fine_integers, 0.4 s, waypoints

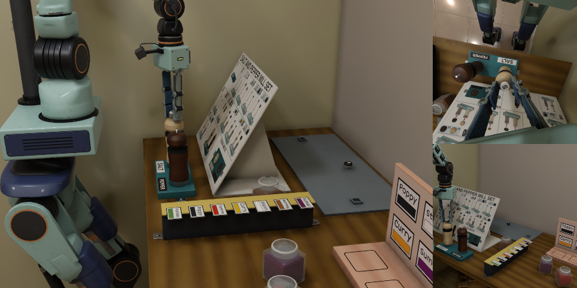R 301 41 182, -1 -1 -100, -44 90 -1, 33. Base. Camera 235 -1287 599, 13 92 -36, 99 -14 -1
30059,4071,18239,7056,-30537,150,3301,0,0,0

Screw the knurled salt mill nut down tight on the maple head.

30146,4140,18369,7161,-30510,192,3775,-19,-23,1
